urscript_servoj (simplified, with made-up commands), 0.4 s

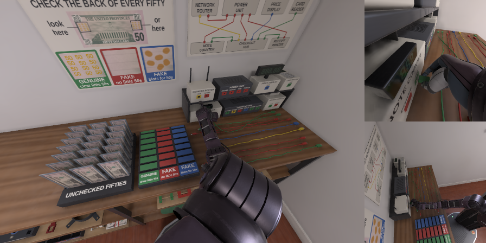R joints 10 33 38 69 -22 -71 110, 328 -680 43, 41 -41 -81, -72 -69 -2, 1, tips 5 31 102, 13 51 106, 6 38 53, -9 36 47, -19 35 43. Torso joints 699. Base. Head -52 45. Camera 96 -67 623, 44 -56 -71, -79 -61 0
servoj([0.1781, 0.5826, 0.6618, 1.2105, -0.3840, -1.2407, 1.9146])
rq_move(252)
set_thumb([0.005, 0.031, 0.102])
set_index([0.013, 0.051, 0.106])
set_middle([0.006, 0.038, 0.053])
set_ring([-0.009, 0.036, 0.047])
set_little([-0.019, 0.035, 0.043])
set_torso([0.699])
set_base([0.000, 0.000, 0.0000])
set_head([-0.9084, 0.7844])

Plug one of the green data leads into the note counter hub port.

servoj([0.1798, 0.5809, 0.6590, 1.2088, -0.3829, -1.2306, 1.9166])
rq_move(255)
set_thumb([0.018, 0.054, 0.092])
set_index([0.019, 0.019, 0.089])
set_little([-0.018, 0.036, 0.043])
set_base([0.000, 0.000, 0.0006])
set_head([-0.9062, 0.7845])
